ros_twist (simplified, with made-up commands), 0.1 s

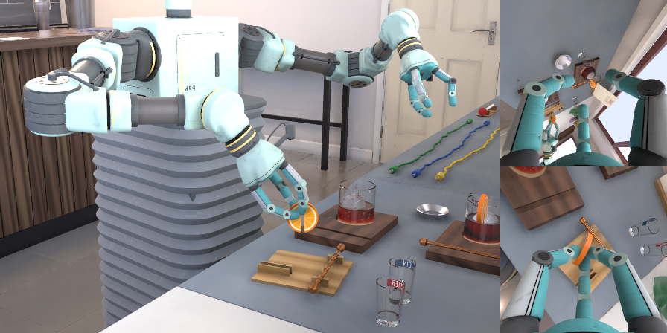R 551 -200 864, 45 41 -79, 68 -73 0, 5, tips 0 -14 147, 7 5 146, -7 5 146. L 563 326 989, 58 -27 -77, 68 68 27, 60, tips 0 44 146, 21 -12 147, -38 -23 147. Base. Camera 1202 -1075 1249, -63 73 -27, 75 66 0

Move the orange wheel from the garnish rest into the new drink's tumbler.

right_twist: {linear: {x: -0.004, y: 0.208, z: 0.068}, angular: {x: 0.02, y: 0.04, z: 1.10}}
right_gripper: {position: 0.000}
right_thumb: {thumb_x: 0.000, thumb_y: 0.000, thumb_z: 0.000}
right_index: {index_x: 0.000, index_y: 0.000, index_z: 0.000}
right_middle: {middle_x: 0.000, middle_y: 0.000, middle_z: 0.000}
left_twist: {linear: {x: 0.000, y: 0.000, z: 0.000}, angular: {x: 0.00, y: 0.00, z: 0.00}}
left_gripper: {position: 0.060}
left_thumb: {thumb_x: 0.000, thumb_y: 0.000, thumb_z: 0.000}
left_index: {index_x: 0.000, index_y: 0.000, index_z: 0.000}
left_middle: {middle_x: 0.000, middle_y: 0.000, middle_z: 0.000}
cmd_vel: {linear: {x: 0.000, y: 0.000}, angular: {z: 0.00}}
